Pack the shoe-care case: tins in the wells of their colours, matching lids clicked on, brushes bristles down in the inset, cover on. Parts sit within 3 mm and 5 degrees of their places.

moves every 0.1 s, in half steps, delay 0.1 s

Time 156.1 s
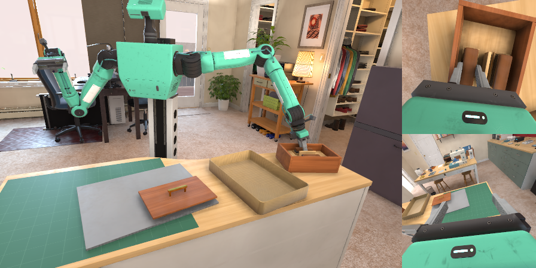C521 R325533523538527412408507462110e304602613 L646623535541591504507502400032e586508587

hold
hold
L499500503500500500510
L499500503500500500506
hold
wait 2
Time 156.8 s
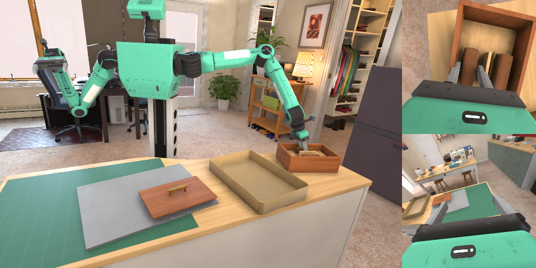C521 R325533523538527412408507462110e304602613 L646624535541591504507502400042e586508586

hold
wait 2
L498478501
L497456499e495488529
L488426496500502500500
L472410486500506500540
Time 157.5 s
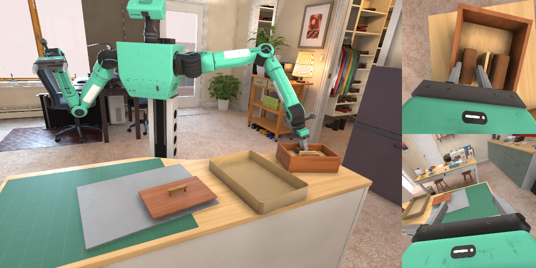C521 R325533523538527412408507462110e304602613 L645620535541591505507502400038e586506589

L444422470500514500540
L417454454500518500540
L403484442500522500526e498494501
L400500439500524500500e503506491
L398508439498524501500
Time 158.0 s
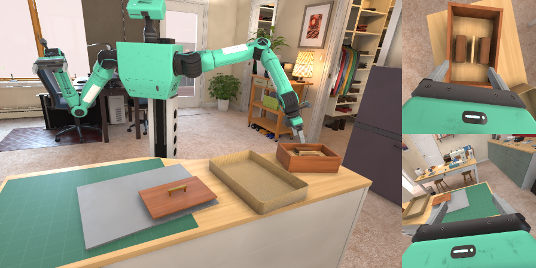C521 R324533523538527412408507462110e304602613 L630605526542591500495502400096e583500596

L398508441498522501500
L398508439501522502500
L398508439501522502500
L398508441500524500500
L396508442498524501500
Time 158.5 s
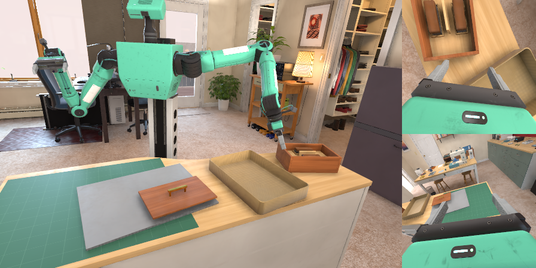C521 R325533523538527412408507462110e304602613 L604608509540591491474502403096e585503588

L396508442498524501500
L398506441500522500500
L398506441500522500500
L400506440501524502500
L399508443499524503500
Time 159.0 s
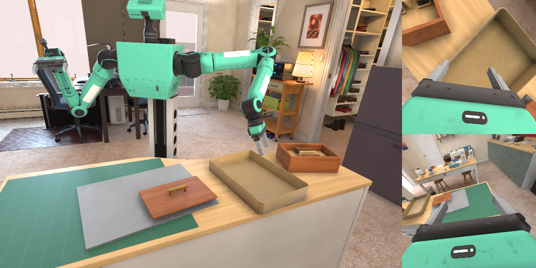C521 R325533523538527412408508462110e304602613 L578610493537591483455502411096e587511574

L399508443498522501500
L398508441500522500500
L398506441500522500500
L398508441498522501500
L398508441498520501500
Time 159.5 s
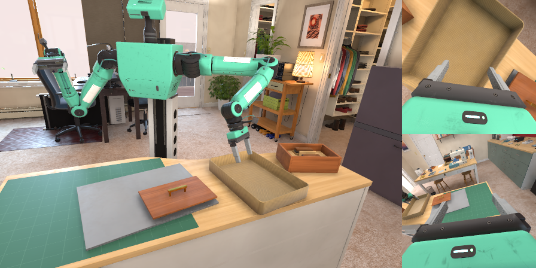C521 R325533523538527412408508462110e304602613 L552613477532592476438502422096e586523555

L401508442500518500500
L399508443500516500500e463546413
L398508441500516500500
L398506441498514501500
L399508443498514501500
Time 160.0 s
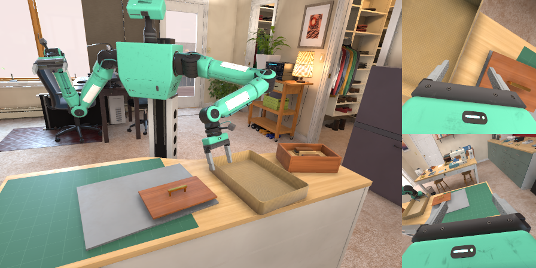C521 R325533523538527412408507462110e304602613 L526616460528592471426502433096e577536533

L399508443498514501500
L399508443500514500500
L399508443500514500500e428530423
L406508447500512500500e431522432
L417506454498510501500
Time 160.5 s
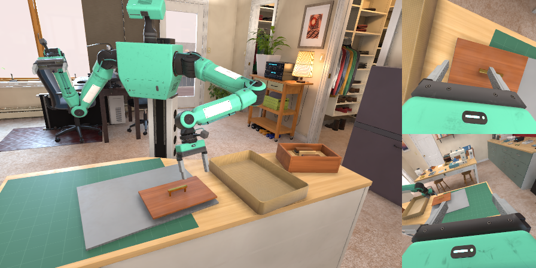C521 R324534523538527412408508462110e305602613 L499619445524592468418502443096e561547513

L441504467498508501500
L463502478498506501500
L484500490
L496498499
hold
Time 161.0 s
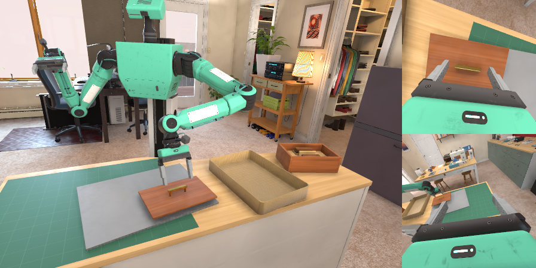C521 R324534523538527412408508462110e305602613 L485620436522591466415501448096e550550503

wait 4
L503500501
hold
hold
hold
L501510502
L499526503
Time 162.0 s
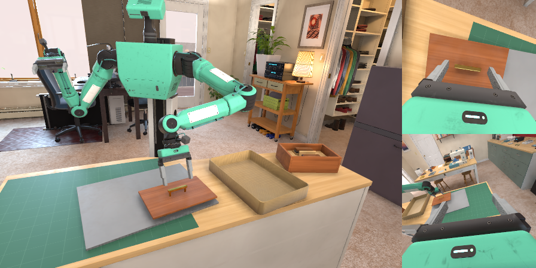C521 R324534523538527412408508462110e305602613 L486620436522591466415501448096e550550503

L499538503
L499540503
L501534504
L501522502
L500508500500502500500
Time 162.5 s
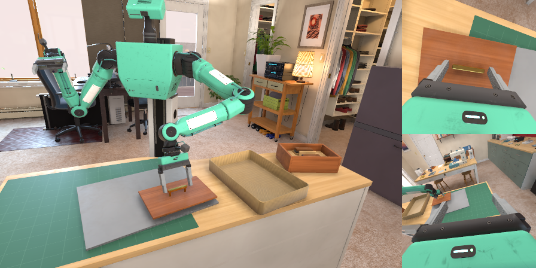C521 R324534523538527412408508462110e305602613 L485629436522591466415501448096e548554504

hold
hold
L501498504500500500472
hold
L501498502
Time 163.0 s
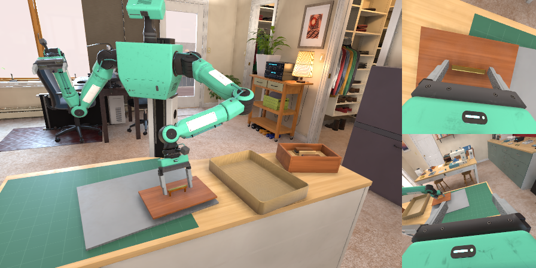C521 R324534523538527412408508462110e305602613 L485631436522592466414501449094e548555504

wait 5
L500498500
hold
hold
hold
L501480502
L504456505
L519426513
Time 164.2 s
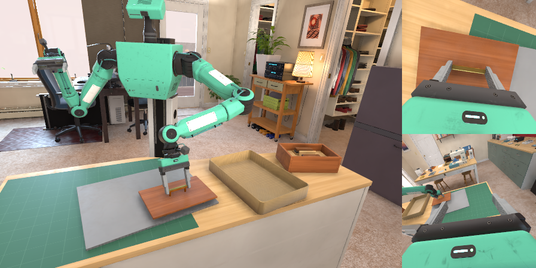C521 R324534523538527412408508462110e305602613 L485630436522592466414501449079e548554504

L540410525500504500500e548452524
L564422542500508500500e568448545
L583448555500508500500e579454567
L596468561500510500500e583460584
L597476563500510500500e579458592
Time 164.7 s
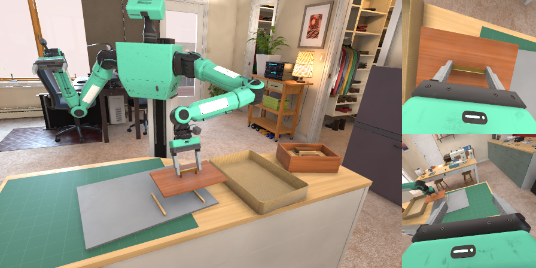C521 R324534523538527412408508462110e304602613 L497613444520592465412501452079e562544513

L599480564500510500500e569456595
L597482565500510500500e562452599
L597480565499510498500
L597480565499510498500
L597480563500510500500
